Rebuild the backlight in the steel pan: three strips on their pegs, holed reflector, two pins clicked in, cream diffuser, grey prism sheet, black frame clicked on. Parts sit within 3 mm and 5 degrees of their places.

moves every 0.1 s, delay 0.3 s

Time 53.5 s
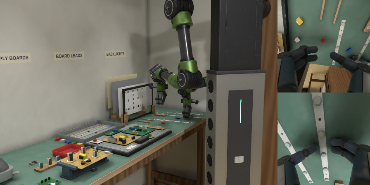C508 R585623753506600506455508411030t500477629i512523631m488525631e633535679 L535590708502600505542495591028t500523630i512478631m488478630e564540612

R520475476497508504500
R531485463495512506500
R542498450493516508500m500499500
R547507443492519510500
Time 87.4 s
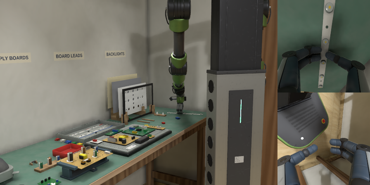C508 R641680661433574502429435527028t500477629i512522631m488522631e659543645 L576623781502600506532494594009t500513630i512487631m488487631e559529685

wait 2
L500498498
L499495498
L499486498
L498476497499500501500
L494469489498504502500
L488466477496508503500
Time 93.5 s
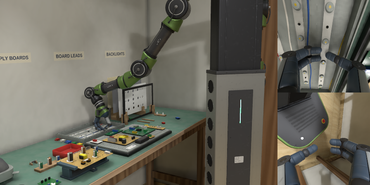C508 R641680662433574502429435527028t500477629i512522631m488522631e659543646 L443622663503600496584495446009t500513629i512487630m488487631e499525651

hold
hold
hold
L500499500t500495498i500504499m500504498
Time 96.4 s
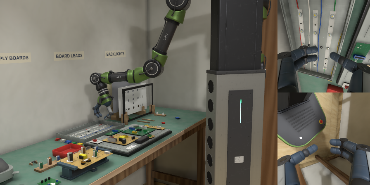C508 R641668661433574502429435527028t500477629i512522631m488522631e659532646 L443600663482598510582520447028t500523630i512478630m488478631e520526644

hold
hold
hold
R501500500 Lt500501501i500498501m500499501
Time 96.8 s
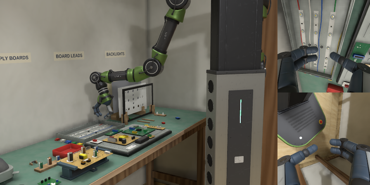C508 R641668661433574502429435527028t500477629i512522631m488522631e659532646 L443600663482598510582520447028t500523630i512478630m488478631e520525644

Lt500510509i500490509m500490509
Lt500528517i500472517m500472517
Lt500540515i500458515m500458515
Lt500540507i500463507m500463507
Li500478501
Lt500513498i500487498m500488498
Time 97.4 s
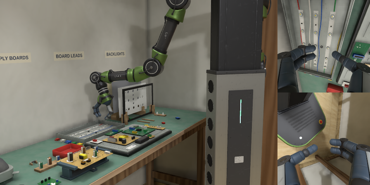C508 R641668661433574502429435527028t500477629i512522631m488522631e659532646 L443600663482598510582520447064t500541643i512460644m488460644e520525644

hold
hold
L501497500501503501500t500494500i500507500m500506500
L501494501502508503500t500488500i500512500m500512500
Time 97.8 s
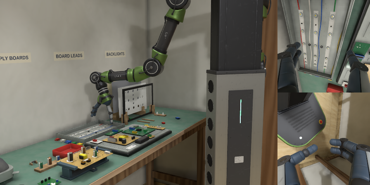C508 R641668661433574502429435527028t500477629i512522631m488522631e659532646 L443600663482598510582520447126t500574646i512428647m488429647e520525644

L502490502504516505500t500488500i500512500m500511500
L503486503506523508500t500489499i500511499m500510499
L505481503507529509500t500489500i500511500m500510500
L506478503506532510500t500489500i500512500m500511500
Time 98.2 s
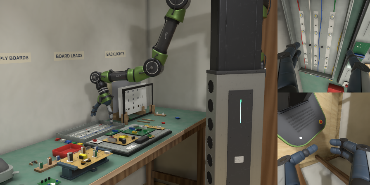C508 R641668661433574502429435527028t500477629i512522631m488522631e659532646 L443599663481598512579522443113t500566646i512436647m488436647e522526643

L507475504505534510500t500488500i500512500m500512500
L508473504503535510500t500489500i500512500m500511500
L509472506502535509500t500489500i500512500m500511500
L509470508501535509500t500488500i500512500m500512500
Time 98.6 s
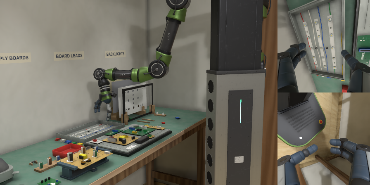C508 R641668661433574502429435527028t500477629i512522631m488522631e659532646 L444593665478594525556533424087t500553646i512449647m488448647e530529641

L510469513500534509500t500488500i500512500m500512500
L510467518499534509500t500488500i500512500m500512500
L511464525499534509500t500488500i500512500m500512500
L513462531498533509500t500488500i500512500m500512500
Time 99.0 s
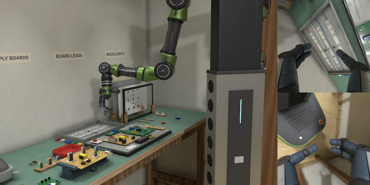C508 R641668661433574502429435527028t500477629i512522631m488522631e659532646 L446585667480591535521539410060t500539646i512463647m488462647e537530639

L515460537498533509500t500487500i500512500m500513500
L518459541497532509500t500497499i500502499m500503499
L521460544496532508500t500493498i500505499m500506499
L524461545495532508500t500499500i500501500m500501500
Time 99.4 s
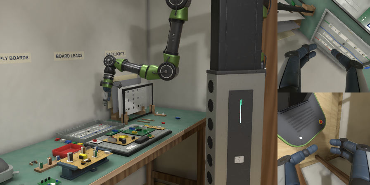C508 R641668661433574502429435527028t500477629i512522631m488522631e659532646 L449574676485590540483538409031t500525646i512477647m488476647e540531639

L527464545494533508500t500494499i500504499m500505499
L528467544493533509500t500493498i500506498m500506498
L529471543492534509500t500499500i500501500m500501500
L530475542492534509500t500498500i500502500m500502500
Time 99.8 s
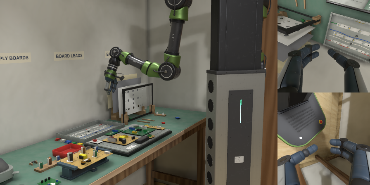C508 R641668661433574502429435527028t500477629i512522631m488522631e659532646 L456561689491591540450530419020t500519645i512482646m488481646e541531641

L529480541492534508500t500502501i500498501m500499501
L528485541492534508500t500497499i500502499m500503499
L527489542491534508500t500502501i500499501m500499501
L527493543491535508500
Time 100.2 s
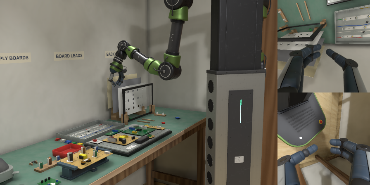C508 R641668661433574502429435527028t500477629i512522631m488522631e659532646 L465553703496594534421518441013t500515644i512485646m488485646e542531644

L526496545491535508500
L525499546491535507500
L523502547491534507500
L523504547491534508500t500501500
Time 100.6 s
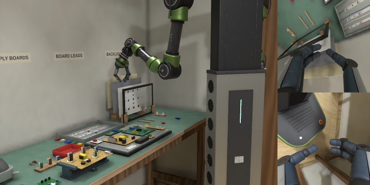C508 R641668661433574502429435527028t500477629i512522631m488522631e659532646 L473549717499597525404505473015t500516645i512484646m488484647e541530648

L523506548492533508500
L523508549492533508500
L523509549493532508500
L522510547493530508500
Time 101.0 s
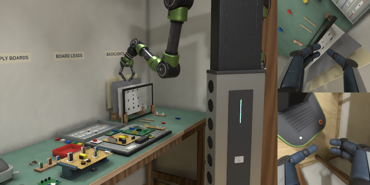C508 R641668662433574502429435527028t500477629i512522631m488522631e659532646 L480550731498599515401497511016t500517645i512484647m488484647e541529655

L517510540495524506500
L511511530496518505500
L505510518
L501508509
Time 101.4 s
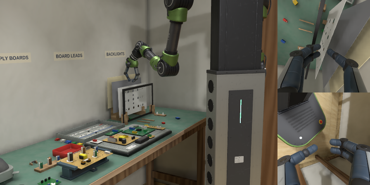C508 R641668662433574502429435527028t500477629i512522631m488522631e659532646 L487554747493600507411491544016t500517645i512484647m488484647e541527662

L500504503501502500500
L500502501
hold
hold
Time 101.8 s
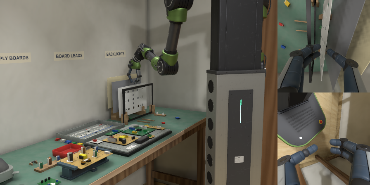C508 R641668662433574502429435527028t500477629i512522631m488522631e659532646 L488557753491599505417490554016t500517645i512484647m488484647e540526664

L500499499500500500500
hold
L500500499
L500502499
L499506500
L498510501
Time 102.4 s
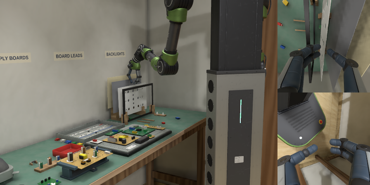C508 R641668661433574502429435527028t500477629i512522631m488522631e659532646 L488557753491599506417490555016t500517645i512484647m488484647e540526664

L498514501
L498515501
L498514500
L499511500500500500500
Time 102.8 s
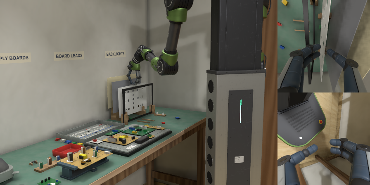C508 R641668661433574502429435527028t500477629i512522631m488522631e659532646 L488560754491599506417490555016t500517645i512484647m488484647e540526664

L500508500
L500504500
hold
hold
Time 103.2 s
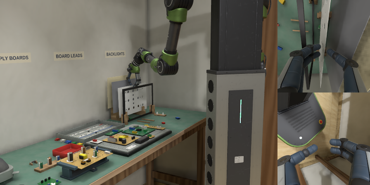C508 R641668662433574502429435527028t500477629i512522631m488522631e659532646 L487564754491599506417490555016t500517645i512484647m488484647e540527663

hold
hold
Lt500496500i500504500m500505500
Li500505500
